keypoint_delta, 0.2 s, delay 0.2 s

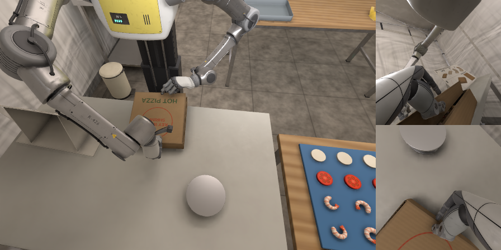R -142 693 365, 4 70 72, -4 72 -70, 2, tips 17 38 133, 17 67 135, 7 47 79, -11 44 69. L -133 658 623, -75 61 -26, 50 78 38, 8, tips 16 -33 133, 17 -68 134, 7 -48 70, -11 -46 62. Base. Camera 1603, -2 84 55, 100 3 0

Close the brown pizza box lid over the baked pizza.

R500501501501502498501496504t499502500i500495499m500500495r500500496 L500508500502503499497495497t499500500i500500500m500500502r500501502 B500500500
